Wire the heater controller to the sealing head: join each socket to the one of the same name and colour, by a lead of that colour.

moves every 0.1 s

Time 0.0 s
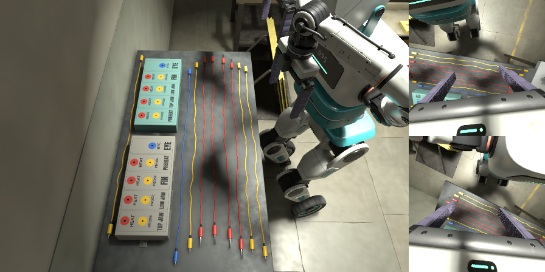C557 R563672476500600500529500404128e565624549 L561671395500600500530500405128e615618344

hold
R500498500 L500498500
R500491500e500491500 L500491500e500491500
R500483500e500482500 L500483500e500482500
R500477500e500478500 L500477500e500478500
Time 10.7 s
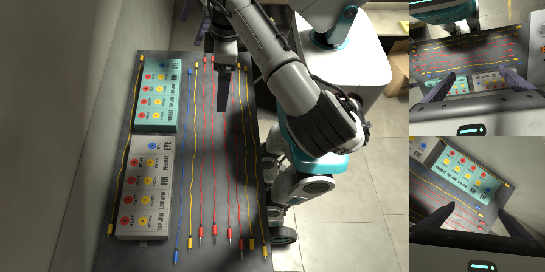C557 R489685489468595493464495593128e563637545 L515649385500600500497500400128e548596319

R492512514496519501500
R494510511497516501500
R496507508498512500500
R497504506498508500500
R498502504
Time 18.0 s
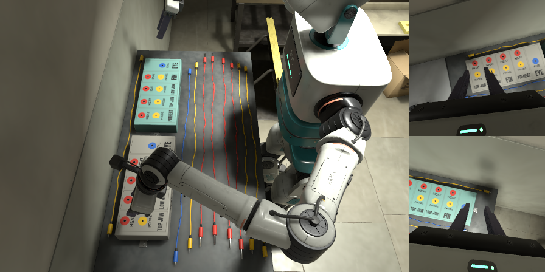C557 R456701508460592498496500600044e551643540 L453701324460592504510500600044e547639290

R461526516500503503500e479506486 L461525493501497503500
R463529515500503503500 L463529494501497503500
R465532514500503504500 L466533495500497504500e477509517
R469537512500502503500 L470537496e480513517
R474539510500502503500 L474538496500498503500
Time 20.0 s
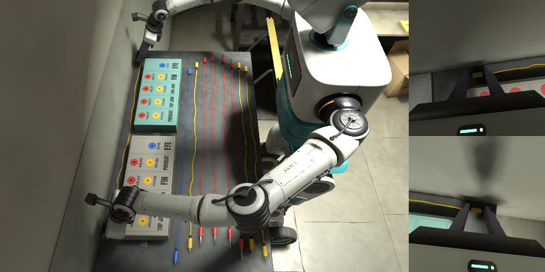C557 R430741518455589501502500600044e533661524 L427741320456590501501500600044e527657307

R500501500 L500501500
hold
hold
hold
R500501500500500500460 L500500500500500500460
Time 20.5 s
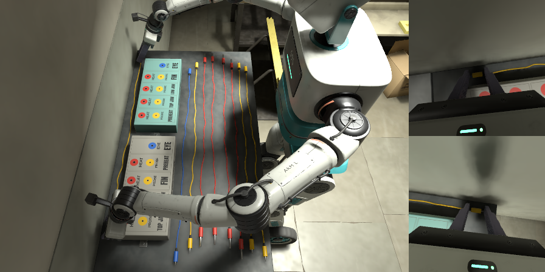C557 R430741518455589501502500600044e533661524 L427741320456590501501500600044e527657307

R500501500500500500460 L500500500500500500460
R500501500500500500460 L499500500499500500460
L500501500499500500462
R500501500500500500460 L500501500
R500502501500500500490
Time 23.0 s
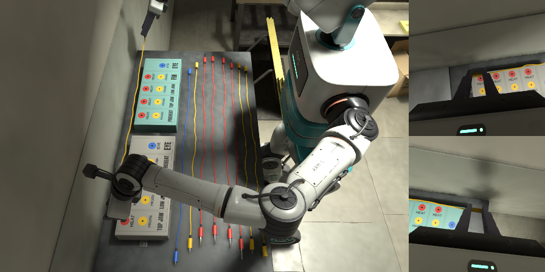C557 R443705516455589501501499600029e548645532 L440705322457590500501500600029e542640300

L503497500 B456500501
B466500501
B482500500
hold
hold
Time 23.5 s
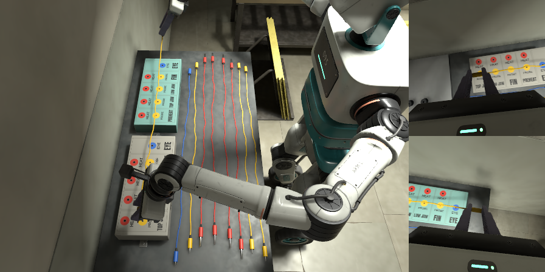C557 R459704515454589501501499600029e563645531 L457704321456590500501500600029e558640299

R499501500500500499500
hold
hold
hold
hold
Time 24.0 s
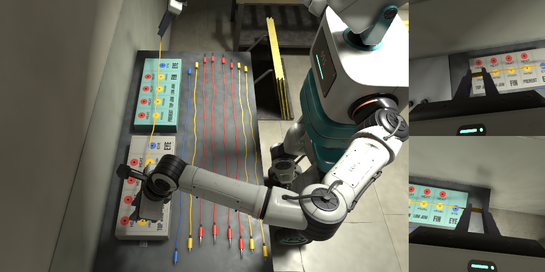C557 R458704515455589501501499600029e562645531 L456704321456590500501500600029e557640299

R506505493500500498500 L505505499500500498500
R512511485500500496500 L511511497500500497500
R517520478500500495500 L517520495500500495500
R520527474499500493500 L520527493500500493500
R517533474499500492500 L517533494500500493500
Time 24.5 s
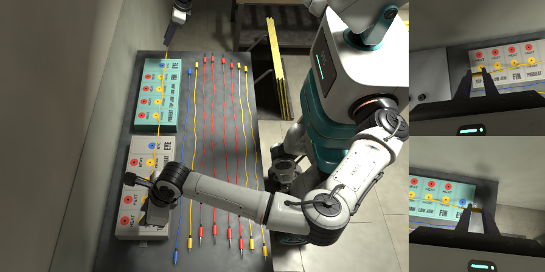C557 R464710508460592501501499600029e562646531 L461710319462592500501500600029e559642297

R512536477499500492500 L512536495500500494500
R506531485500500495500 L505532497500500495500
R501524493500500497500 L500524499500500497500
R499516497 L498514500
R498509499 L498508500500500499500
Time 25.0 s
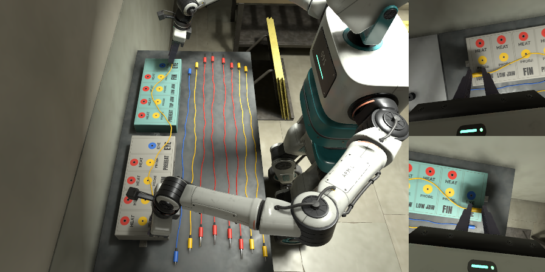C557 R468727499470595500502500600029e557652526 L465727318470595500501500600029e556647298

hold
L500501500
hold
hold
R499501500500500499510 L500501500500500500510
R499501500500500499509 L500501500500500500509
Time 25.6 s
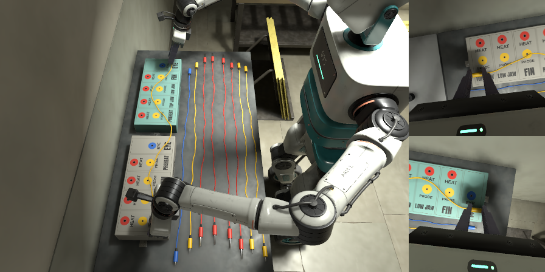C557 R468728499471596500501500600029e557652526 L465728317471596500501500600029e556648299

hold
hold
hold
hold
hold
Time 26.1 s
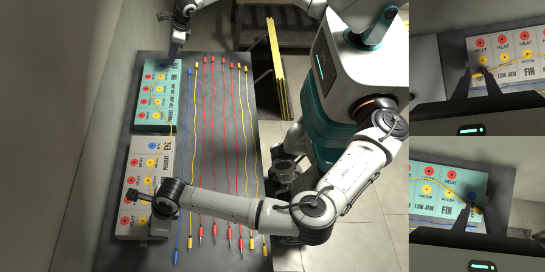C557 R468728499471596500502500600038e556652526 L465728317471596500501500600037e556648299

hold
R502496500500498499500 L501495500500502499500
R504488500500495497500 L504488500500505497500
R507481501500491495500 L506481500500509495500
R510478502501488494500 L510478500499512493500
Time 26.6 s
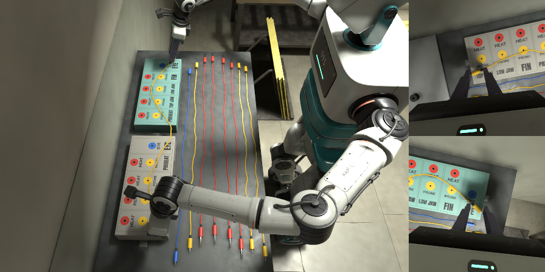C557 R469723499475597498494500600038e556650526 L467723317475597502509500600038e556646299

R512479503502486492500 L512478501499514492500
R514481504502485491500 L513480501498516491500
R515484505502484490500 L515484500497516491500
R516488506503484490500 L515487500497516491500
R516491507504484491500 L516492501497516491500
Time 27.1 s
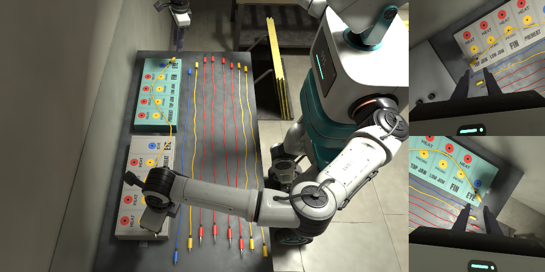C557 R476714501490599497468500595038e555646524 L473714317490599503535501594038e554642302

R516495508504484491500 L516495501496516491500
R517498508504484491500 L516498500495516491500
R517500508505483492500 L516499500494517491500e495494508
R517501509506483493500 L517501500494517492500e497494505
R518503509507484493500 L517503501494516493500
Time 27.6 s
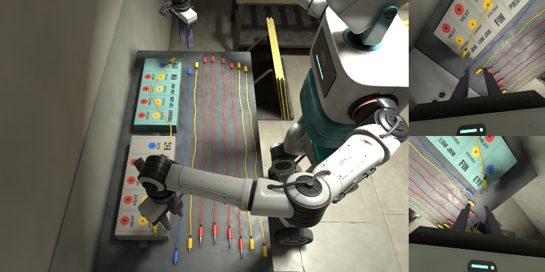C557 R486712506507600506437500578038e554644522 L483712318507600493565500576038e551640305

R518504509507485493500 L517505501493516493500
R517506508507484493500e502496501 L517506501493516493500
R517508509507484493500 L517507500493516494500
R518509508508484494500 L517509500493516494500
R517511508508484495500 L517512500492516495500
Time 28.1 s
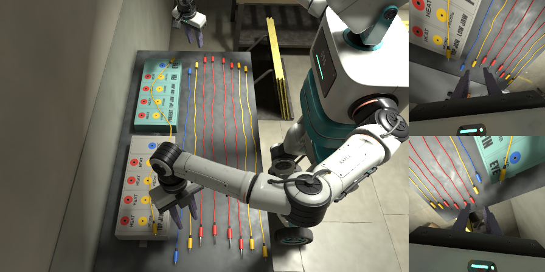C557 R496716511515596524417500555038e555643523 L493716318514596476586500552038e552639305

R515513507508484495500 L515514501491516496500
R514516507509484496500 L513516501491516496500
R511518506509484496500 L511518501491516496500
R509521504509484497500 L509520500491516497500
R508523502509484498500 L507522500491516498500
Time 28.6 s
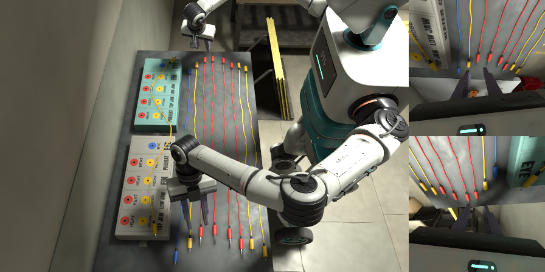C557 R503725514512589544404500527038e556646525 L500725318510589456597501523038e551641306

R506522502508485498500 L506523501492515498500
R503521501507487498500 L503521501493513499500
R501518501506490499500 L501517500494510499500
R501513500504493500500 L501514500496508500500
R501508500502495500500 L500508501498505500500
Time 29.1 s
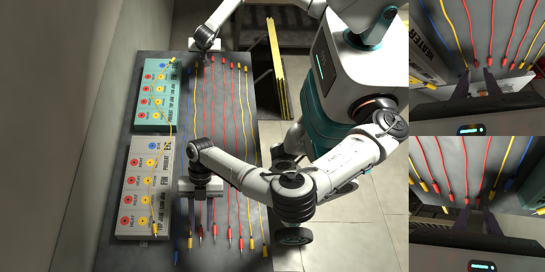C557 R505736515502583556400500504038e554650523 L501735318500582443600500500038e548645309

R500503500501498500500 L501503500
L500501500
L500500500500500500500
L500500500
R500500500500500500484 L500500500500500500484
hold
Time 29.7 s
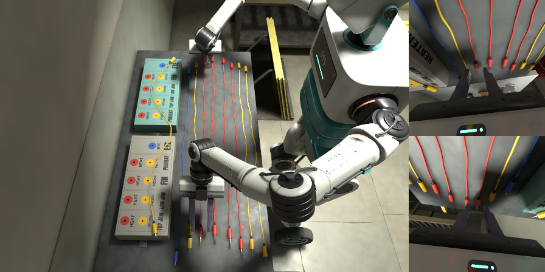C557 R505736515501582557400500502038e554650523 L501736318499582443600500498038e548645309

hold
hold
hold
hold
R500502500 L500503500
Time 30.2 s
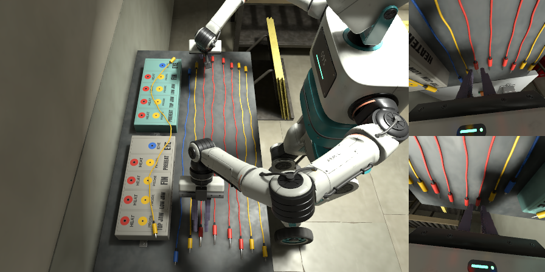C557 R505737514501582557400500502022e554650523 L501736318499582443600500498022e548645309

R499507500 L500508500e497501504
R498511500 L500511500
R499513500 L499511500500500501500
R500510500 L500511500
R500507500 L500508500
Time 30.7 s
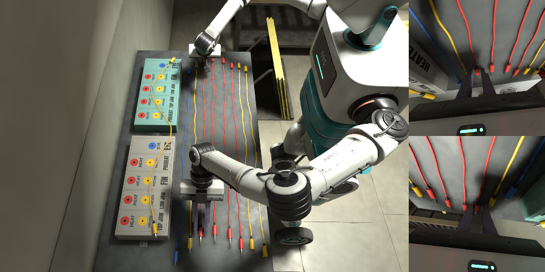C557 R505742515502582557400500502022e553653522 L501742318498582443600500498022e547647310

R500504500 L500504500
hold
hold
R500500500500500501478 L500500500500500500478
hold
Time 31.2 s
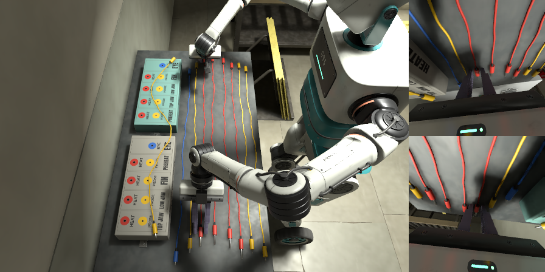C557 R505743515501582557400499502022e553653522 L501743318498582443600500498022e546648311

R499500500500500500500
hold
R500500500
hold
R500498500 L500498501
R500489498497502500500 L500489502503498500500
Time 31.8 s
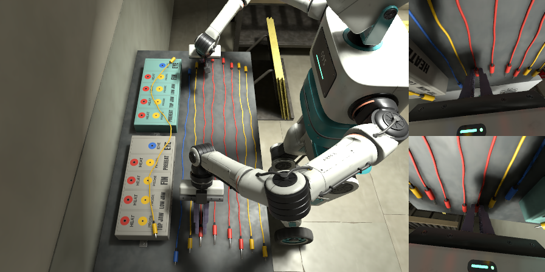C557 R505742515501582557400500502013e553653522 L501743318498582443600500498013e546648311

R499479497493505500500 L499479502506495500500
R499470495490507500500 L498470502509493500500
R497464494489509501500 L497464503512491501500
R495462492487510502500 L495462502513490501500
R493462491486511502500e508484507 L493462501514489501500
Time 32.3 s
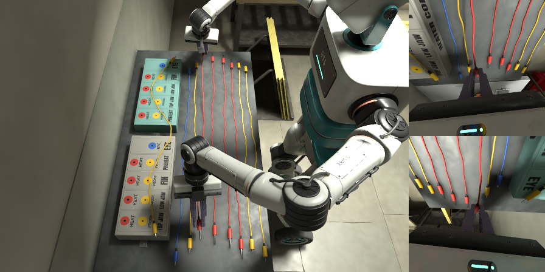C557 R503726511506591540401499516013e558646527 L500726320504591459599501512013e553641303

R492464490486511502500 L492464500514489502500
R490467490486511503500 L491466499514489503500
R490469490486511504500 L490469499514489504500
R489470489487511505500 L489470499514489505500
R488472489487510505500 L488472498513489505500
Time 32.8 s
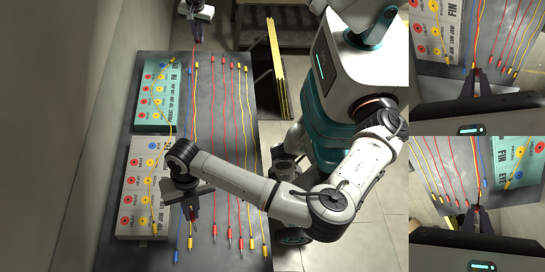C557 R498707506505599513407500537013e562640530 L495707320504599487594500533013e560637297

R487474489487510506500 L487474498513489505500
R485477489487511507500 L485477499513489506500
R483479490487511507500 L484479500513489507500
R481481490487511507500 L482481501512489508500
R480483490488511508500 L480483502512489508500
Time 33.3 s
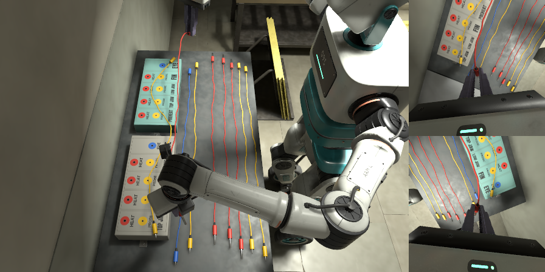C557 R489694500492599488417500555013e564639532 L486694319492599512585500552013e564636294

R479486491488511509500 L479485502512489508500
R477488492488510509500 L477488503512489509500e506500496
R476490492489510510500 L475490504511489510500
R474492492489511510500 L474491504510489510500
R472494493490511511500e504502504 L473494505510489511500
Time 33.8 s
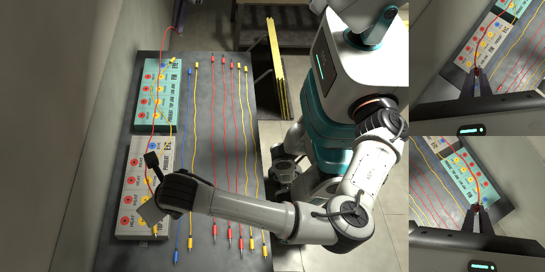C557 R477688496473592473428500570013e566641534 L474688321474592528574500568013e566637292

R471496493490511511500e504504504 L471497506510489511500
R470497492490511512500 L470497507510490512500
R469499490491511512500 L469498509509489512500
R468499485492511512500 L468499513509489512500
R467499479492511513500 L467500517508489513500
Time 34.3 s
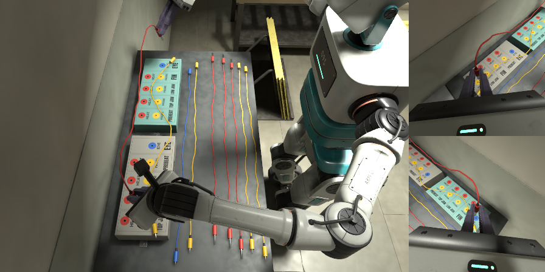C557 R461687491448578465445500583013e567645535 L458686325449578536558500582013e566642291

R467501470493510512500 L467501523507490512500
R468502462494509511500 L469502530506491511500
R473503456496507509500 L473503534504493509500
R478504453497505507500 L478504535503495507500
R483505450498504505500e477497474 L483505536502496505500e484495515
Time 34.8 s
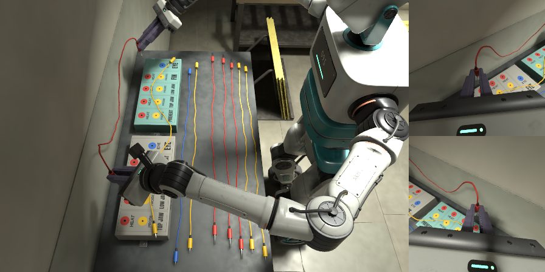C557 R442688469428561468460500592013e557647527 L440688343429562534543500590013e560644296

R486506450499503503500 L487505537501497503500e485493516
R489506450499502503500 L490507537501498502500e484496517
R493510450 L493511536501499502500e485496517
R498516452499501502500 L498516535501499502500e487498515
R503521455 L504520533
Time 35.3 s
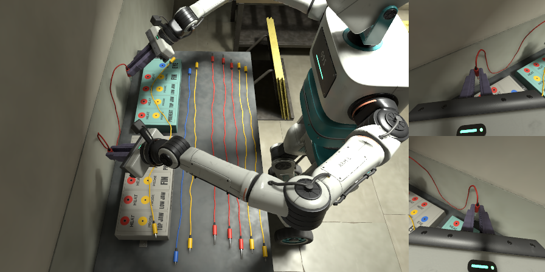C557 R437693441424557470463500593013e546648510 L436693363425557532540500592013e551642305

R512528461499501501500 L512528528501499501500
R518534470 L518535521
R516536480 L516536514
R511533488 L511534508
R506527493 L506528504
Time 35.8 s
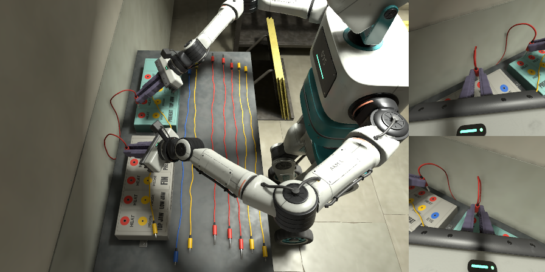C557 R444711426423557470464500593013e543660504 L443711374424557532539500592013e550651306

R502520497 L502519502
R500510500e500502499 L500510500
Le498498502
hold
R501500500
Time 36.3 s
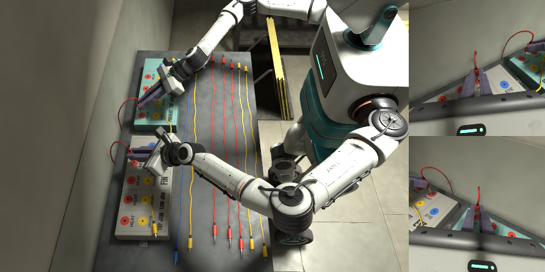C557 R444716426423556470464500593013e543662503 L444717374424556532539500592013e549654306

R500501500
R499504501 L500503501
R499507501501500500500 L500507501
R500509501 L500509500499500500500
R500509500 L500510500
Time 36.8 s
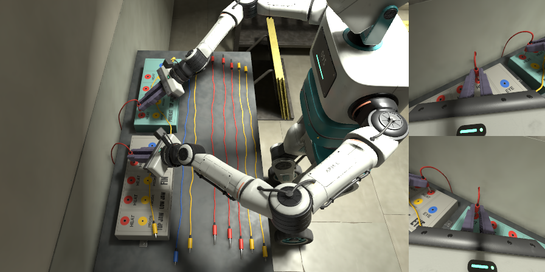C557 R444719426423557471464500593013e543663502 L444719374424557532539500592013e549656307

R500509500 L500510500
R500511500 L500510500
R500512500 L500511500
R500512500 L500512500
R500516500 L500516500
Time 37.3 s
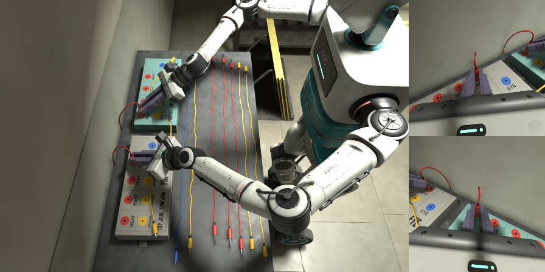C557 R444724426423556471464499593013e543667501 L444724374424556532539501592013e549660308

R500517500 L500516500
R501520500 L501519500
R501524501 L501523500
R501526501 L501525500
R501525501 L501523499
